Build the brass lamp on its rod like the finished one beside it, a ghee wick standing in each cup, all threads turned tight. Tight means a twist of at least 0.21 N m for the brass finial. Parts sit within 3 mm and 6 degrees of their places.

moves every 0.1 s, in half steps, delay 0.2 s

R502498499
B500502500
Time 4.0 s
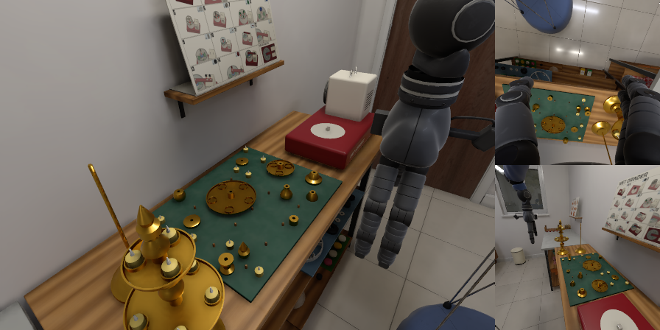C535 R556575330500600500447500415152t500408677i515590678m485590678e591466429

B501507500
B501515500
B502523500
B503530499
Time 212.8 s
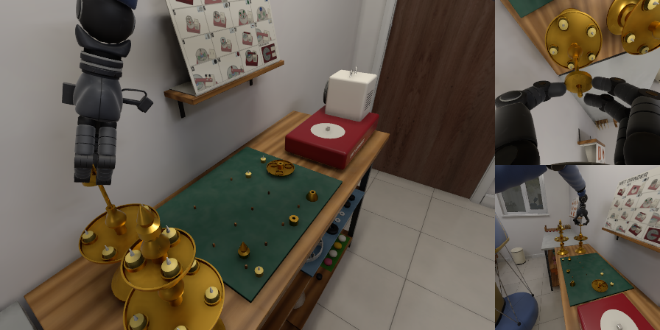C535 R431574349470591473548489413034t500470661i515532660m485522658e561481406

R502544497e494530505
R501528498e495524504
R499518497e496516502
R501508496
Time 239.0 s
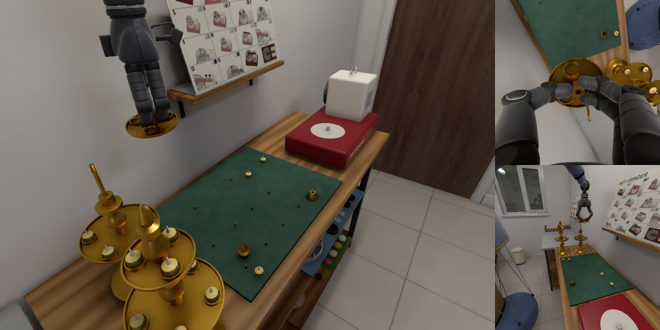C535 R454554373498600498547500412008t500482658i515510660m485515661e565449391

R497496491501500503500e494506498
hold
hold
hold
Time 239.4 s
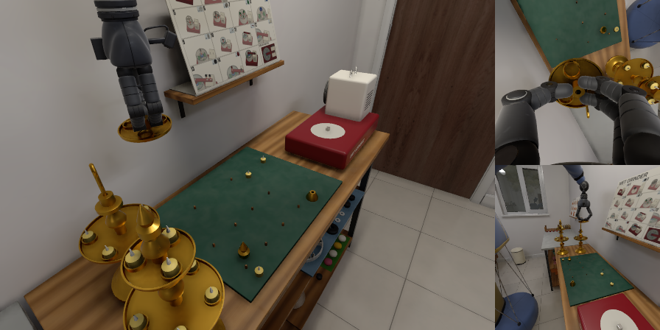C535 R452554370497600499547500412008t500482658i515510660m485515661e562449390

hold
hold
hold
R502496497
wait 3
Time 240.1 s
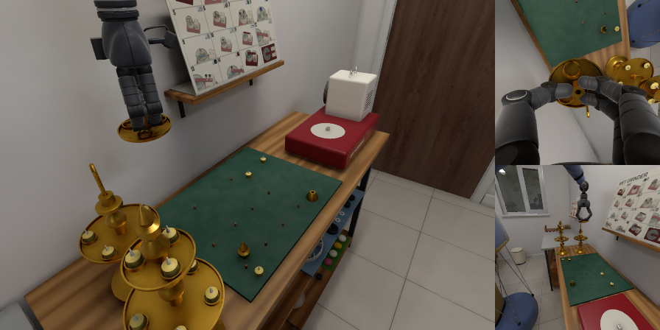C535 R452555370497600499547500412008t500482658i515510660m485515661e563449390

R486498481498498499500i500497499m500487491
R470498465497496498500
R461498454497494498500
R458498452496494499500
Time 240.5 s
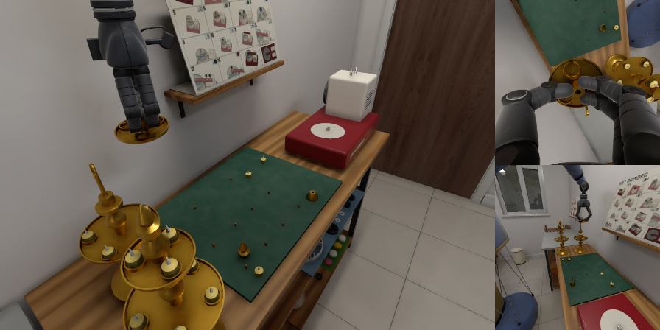C535 R450555368497600497548499412008t500482658i515510660m485515661e561449389

R458498452494494498500
R459498453494494498500
R458498452496494499500e450510459
R461500454496496499500e453508459
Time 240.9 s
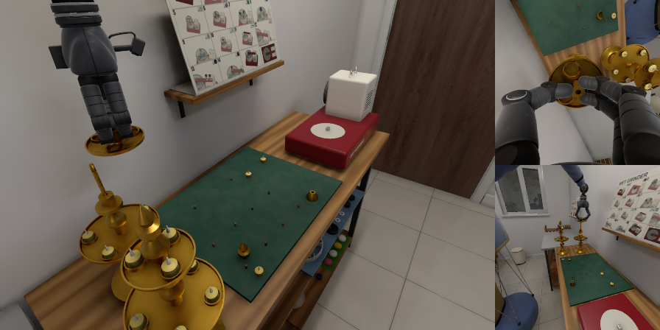C535 R440555357499600493553494415008t500482658i515510660m485515661e549452381

R471504464497496501500e461514471
R484508477
R494504491
R501500496500500500500m500486490
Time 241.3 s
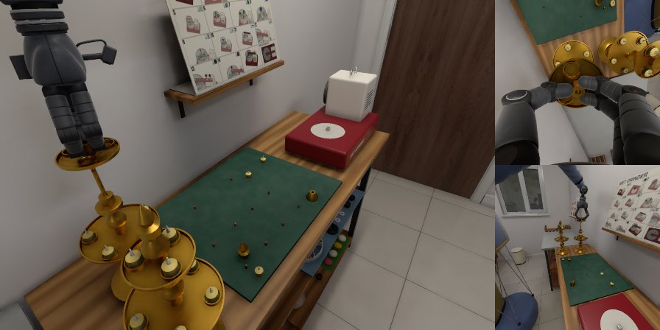C535 R433556350500600491555492417008t500482658i515510660m485515661e543453375

R501496496
hold
hold
R501500496
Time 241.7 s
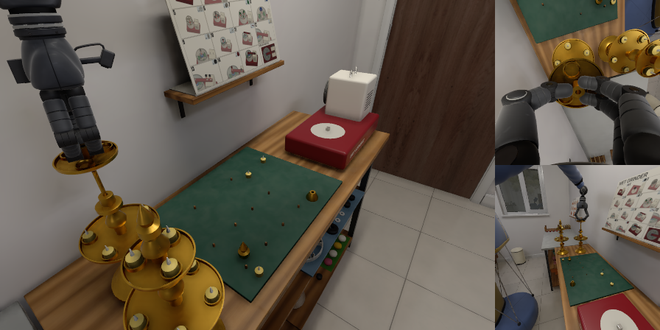C535 R433557350500600491555492417008t500482658i515510660m485515661e542454374

R499502497
R499504497
R502504497
R502506497
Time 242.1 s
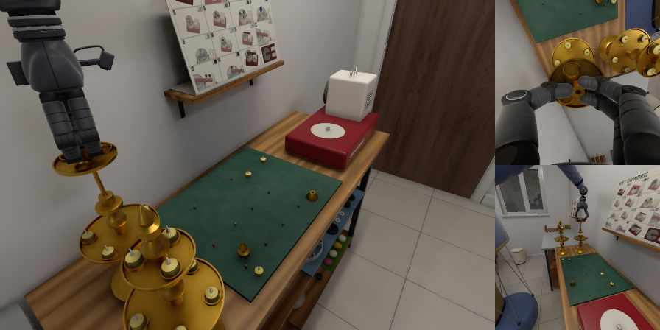C535 R432558350500600491555492417008t500482658i515510660m485515661e541454374

R501504496
R501504496
R501504496
R501502496
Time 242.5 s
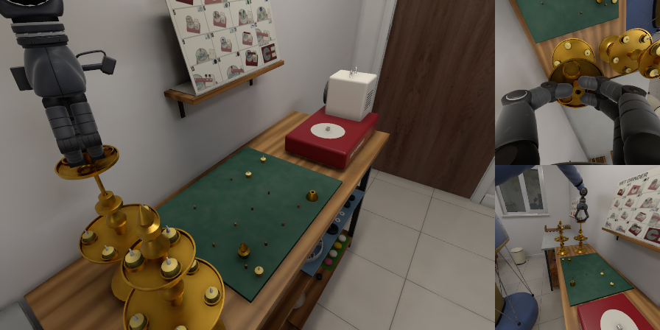C535 R433560350500600491555492417008t500481658i515510660m485514661e541455375

hold
hold
R501526496
R501554496
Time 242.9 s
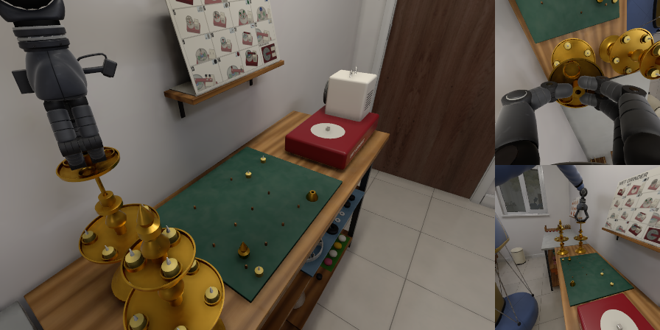C535 R433561350500600491555492417008t500481658i515510660m485514661e541456375

R499560497
R499546497
R502532497499500502500
R501520496
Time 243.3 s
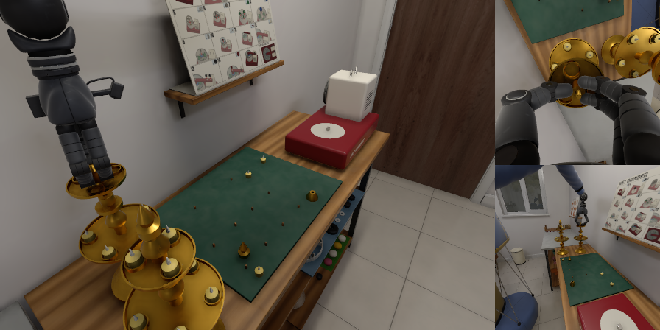C535 R433571350501600490555492417008t500481658i515510660m485514660e539461377

R501510496t500508497i500498500
hold
hold
hold
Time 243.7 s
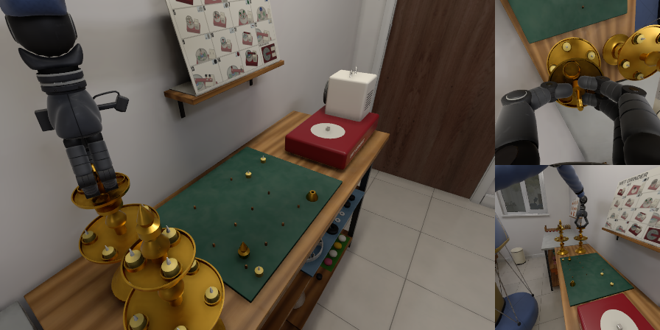C535 R433576350500600490555492417008t500481659i515510660m485514660e539465379

Rt500504498i500499500m500493495
Rt500500499i500500499m500499500
Rt500498500i500502500m500502500
Rt500497500i500503500m500503500
Rt500496500i500504500m500504500
Rt500492501i500513500m500508500
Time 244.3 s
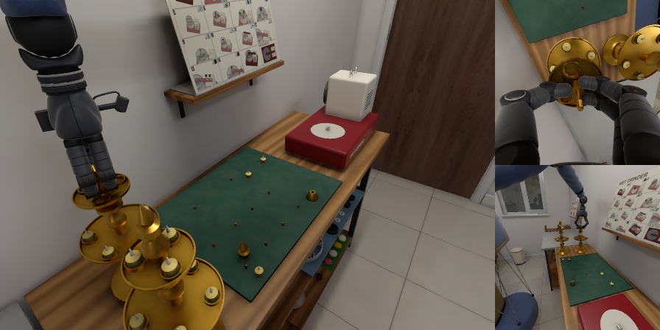C535 R433576349500599490555492417012t500479659i515511660m485515661e539465379

R501498498t500494500i500514500
Rt500499500i500510500
Ri500503500
hold
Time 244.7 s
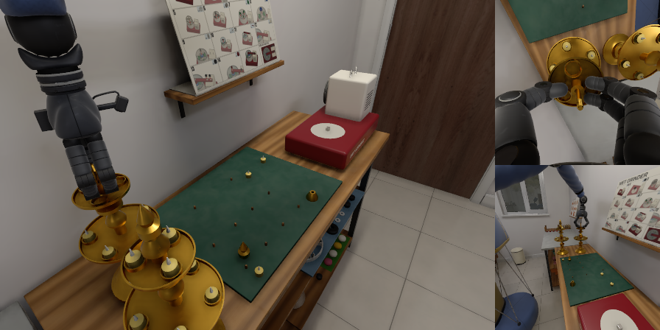C535 R433576349500599490555492417028t500472659i515523660m485523661e539465379

Ri500499500
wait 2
R501476498e496486488
R502456501e500476486
R507448504
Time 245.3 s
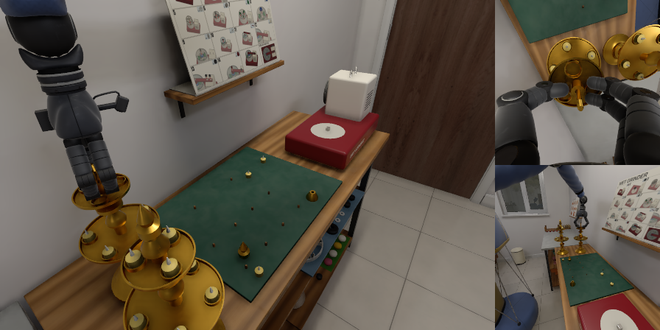C535 R433576350500599490555492417027t500474659i515524660m485524661e539465379

R517452511
R540466530
R560486548500504500500
R566512564499516502500
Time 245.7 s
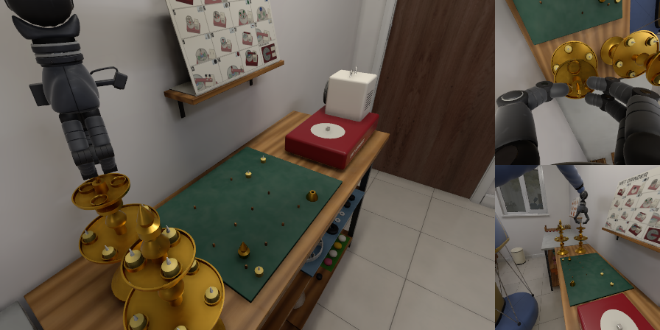C535 R437565354500600490555492417027t500474659i515524660m485524661e545458381

R559532574498530503500e565532575
R554544578498536506500e569538576
R550546575498536506500
R550544575498536506500
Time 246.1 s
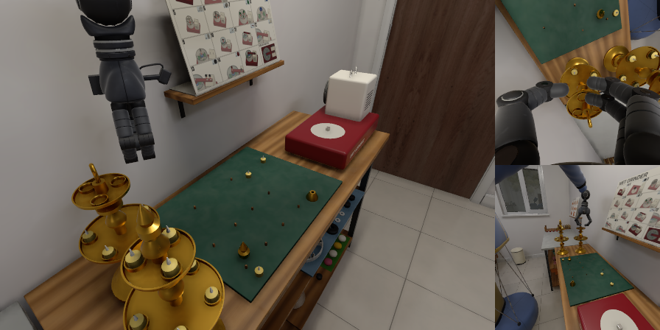C535 R449570368496599490542492409027t500474659i515524660m485524661e557460393

R551546578498538506500
R553546579498538506500e570546557
R553546579500536507500e570540550
R552546576501536506500
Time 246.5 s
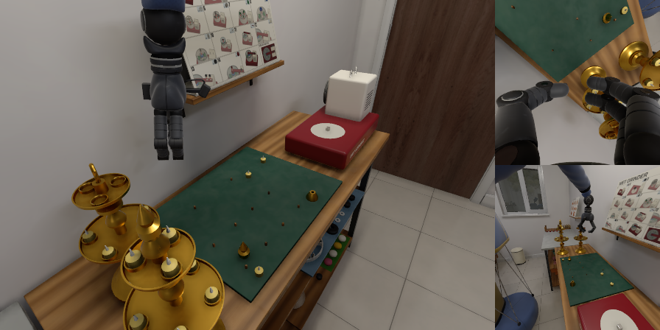C535 R459581385488599491515492401027t500474659i515524660m485524661e573470409

R549546577498536506500
R551546578498536506500
R553546579500534507500e570544536
R551544578501522506500e561534527
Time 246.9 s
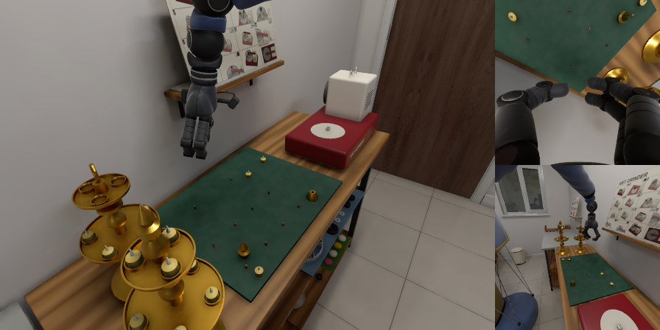C535 R471592403481598494487491401027t500474659i515524660m485524661e590479420

R551544578
R550546580500502500500
R550548580
R551546581e539530514
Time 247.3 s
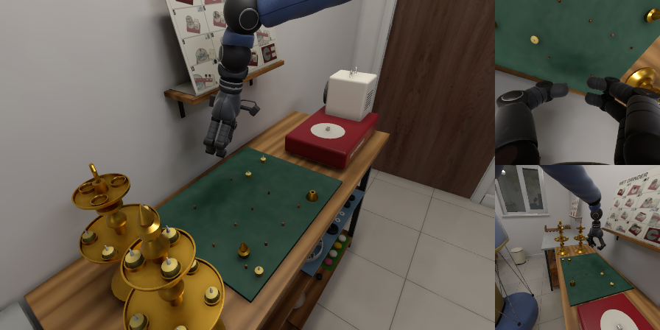C535 R483604424478597496474490404027t500474659i515524660m485524661e607489427

R553546579503502499500e535528512
R549544577e534528511
R551546581e532530510
R550544580502500501500
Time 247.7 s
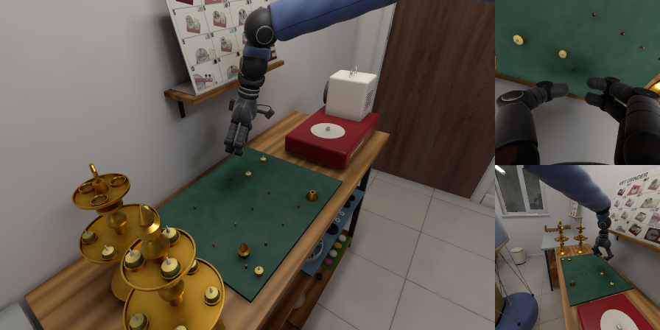C535 R493614440478598497473491404027t500474659i515524660m485524661e614493429

R551546578e531552511
R551546578502502501500e527556511
R547546573e517542507
R529540546
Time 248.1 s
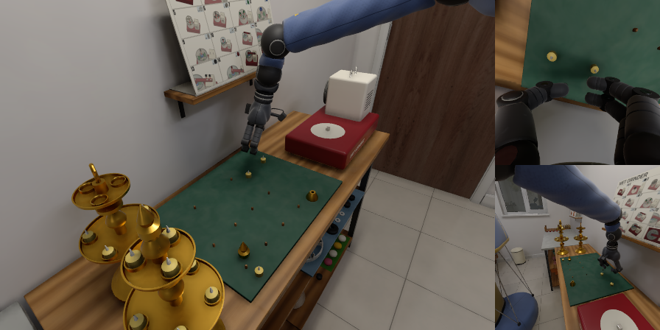C535 R504625458478597497473491404027t500474659i515524660m485524661e621501432

R512532515
R503520499
R501508498
R501502498
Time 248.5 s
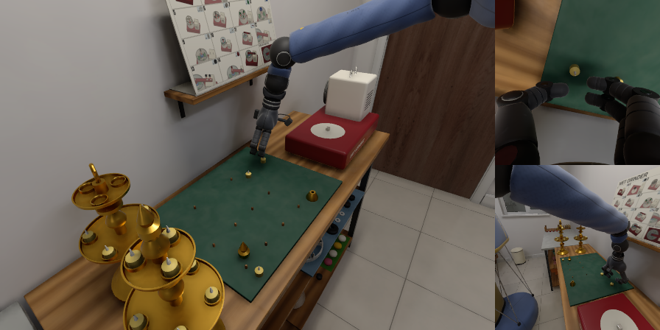C535 R509634467478597497473491404027t500474659i515524660m485524661e624508433

R501500498
hold
hold
hold
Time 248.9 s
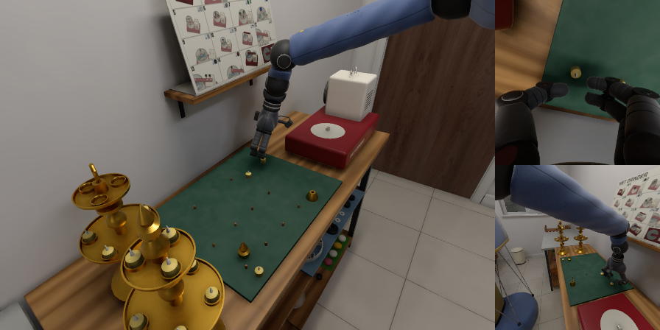C535 R510635467478597497473491404027t500474659i515524660m485524661e624508433

hold
hold
hold
R499496497
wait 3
R504508498
R507522497
R506530499
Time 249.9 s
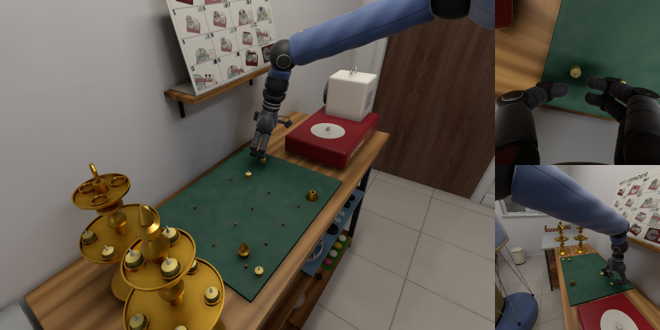C535 R509635467477597497473491404027t500474659i515524660m485524661e624508433

R501528498
R499522497
R502514497
R502504497
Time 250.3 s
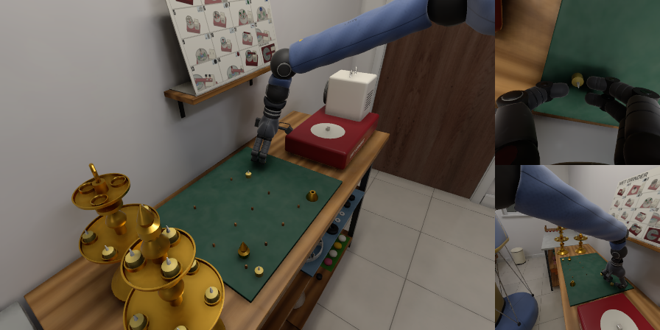C535 R510642467478597497473491404027t500474659i515524660m485524661e623512433

hold
hold
Rt500504500i500496500m500495500
Rt500505500i500495500m500494500
Ri500495500
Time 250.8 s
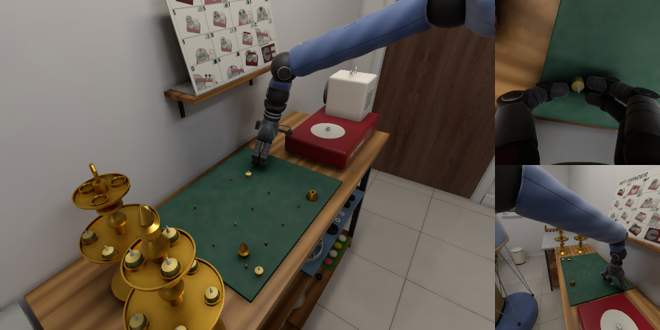C535 R510644467478597497473491404027t500475659i515524660m485524661e623513433

Rt500503500i500495500m500494499
Rt500503500i500495500m500494499
Rt500503500i500495500m500494500
Rt500499500i500500499m500495500
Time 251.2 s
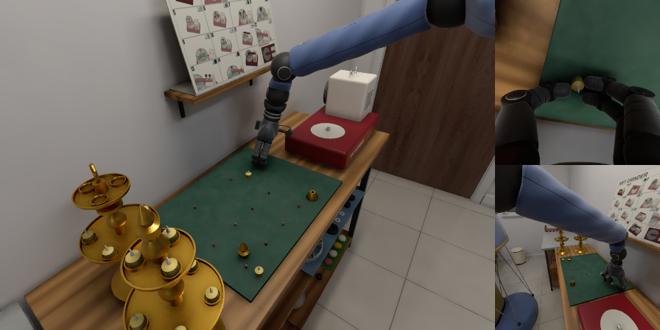C535 R510644467478597497473491404015t500480659i515518660m485517660e623513433

Rm500495500
Rm500495500
Rt500502499i500499500m500500499
Rt500504498i500497499m500500499
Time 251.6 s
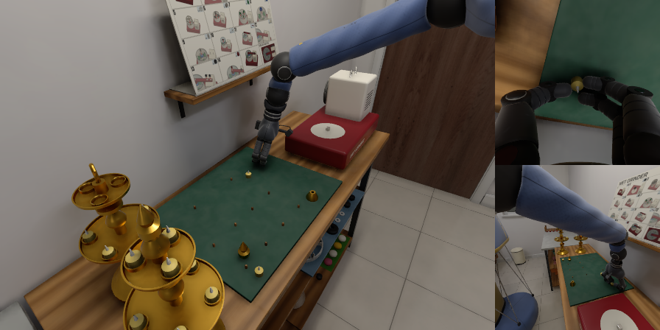C535 R510644467478597497473491404013t500479659i515517660m485511660e623513433

Rt500504498m500500499
Rt500504499i500496499
Rt500503499
hold
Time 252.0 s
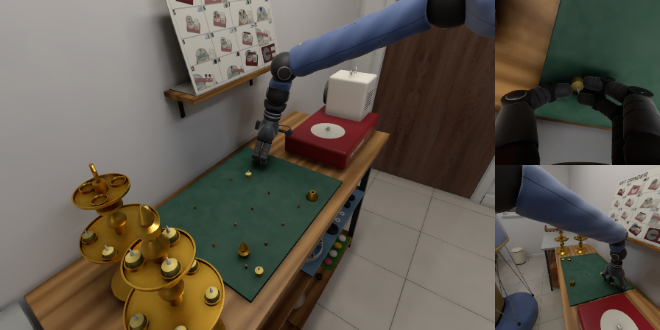C535 R510644467478597497473491404010t500481658i515517660m485510659e623513433

R499492497t500503499i500495498m500499500
R499488497
R501482498
R502474497e494486498
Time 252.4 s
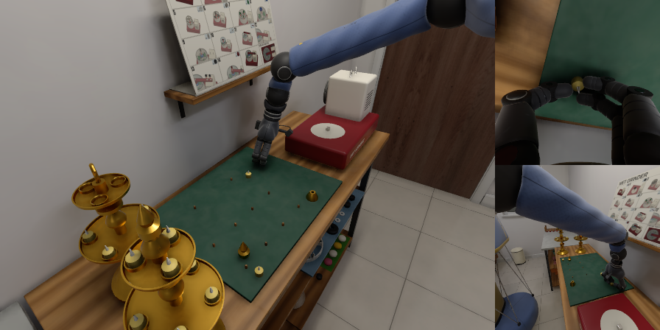C535 R510643467477597497473491404009t500481659i515517660m485509659e623513433

R498452492e497476498
R491430484501500498500
R478426461
R461432433
